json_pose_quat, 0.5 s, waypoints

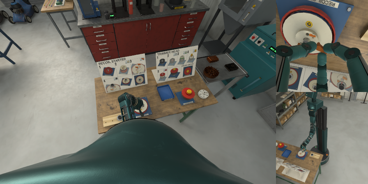R 455 53 103, 24 5 -97, -5 100 4, 13, tips 0 -21 152, 10 6 152, -10 6 152. Base. Camera 97 6 918, 52 4 -86, 9 -100 0
{"arm": {"position": [0.455, 0.053, 0.103], "rotation": [0.124, -0.021, 0.992, 0.021], "gripper": 0.013, "thumb": [0.000, -0.021, 0.152], "index": [0.010, 0.006, 0.152], "middle": [-0.010, 0.006, 0.152]}, "base": [0.000, 0.000, 0.000]}

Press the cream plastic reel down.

{"arm": {"position": [0.470, 0.028, 0.094], "rotation": [0.003, -0.182, 0.983, 0.002], "gripper": 0.000, "thumb": [0.000, -0.013, 0.150], "index": [0.000, -0.001, 0.146], "middle": [-0.001, 0.000, 0.147]}, "base": [0.000, 0.000, -0.001]}
